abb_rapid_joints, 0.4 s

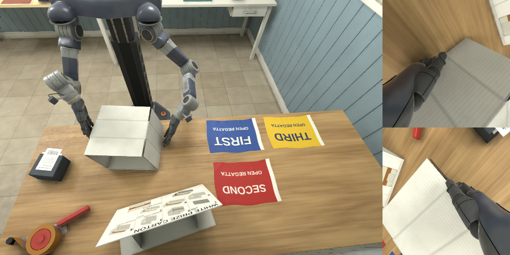R joints 10 47 -26 93 39 -101 116, 553 -19 1023, 17 89 -43, 38 -46 -80, 30, tips 55 104 74, 27 143 97, 5 153 101, -17 144 98, -40 123 85. L joints 67 47 -71 76 92 -69 83, 551 224 911, 23 -97 -6, -37 -15 92, 28, tips 55 -104 74, 26 -141 101, 4 -153 102, -17 -145 97, -40 -124 84. Torso joints 575. Base. Camera 1059 351 1745, -54 6 -84, 6 100 3
T_ROB_R: MoveAbsJ [9.8,46.7,-26.0,93.4,38.8,-100.9,116.4], vmax, fine, tool0;
T_ROB_R: g_MoveTo 29.6;
T_ROB_R: Set_thumb [55.3,103.7,74.3];
T_ROB_R: Set_index [26.6,143.1,97.1];
T_ROB_R: Set_middle [4.7,153.4,101.4];
T_ROB_R: Set_ring [-17.3,144.4,97.9];
T_ROB_R: Set_little [-40.1,122.8,85.1];
T_ROB_L: MoveAbsJ [67.1,47.2,-70.6,76.3,91.5,-69.0,83.2], vmax, fine, tool0;
T_ROB_L: g_MoveTo 28.1;
T_ROB_L: Set_thumb [55.3,-103.8,74.2];
T_ROB_L: Set_index [26.4,-140.5,100.7];
T_ROB_L: Set_middle [4.5,-153.2,102.0];
T_ROB_L: Set_ring [-17.4,-144.6,97.0];
T_ROB_L: Set_little [-40.2,-124.2,83.9];
Set_torso [575.3];
Set_base [0.0,0.0,0.0];

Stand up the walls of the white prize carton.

T_ROB_R: MoveAbsJ [5.6,50.6,-29.2,91.4,34.6,-103.3,119.7], vmax, fine, tool0;
T_ROB_R: g_MoveTo 29.9;
T_ROB_R: Set_thumb [56.0,103.5,74.5];
T_ROB_R: Set_index [26.8,143.7,96.5];
T_ROB_R: Set_middle [4.8,153.5,101.3];
T_ROB_R: Set_ring [-17.2,144.5,97.9];
T_ROB_R: Set_little [-40.2,122.4,84.8];
T_ROB_L: MoveAbsJ [66.8,45.7,-68.9,73.5,94.9,-70.1,80.3], vmax, fine, tool0;
T_ROB_L: Set_index [27.1,-143.2,97.1];
T_ROB_L: Set_middle [4.5,-153.0,101.6];
T_ROB_L: Set_ring [-17.3,-144.6,96.9];
T_ROB_L: Set_little [-40.3,-123.8,83.9];
Set_base [0.0,0.1,0.0];
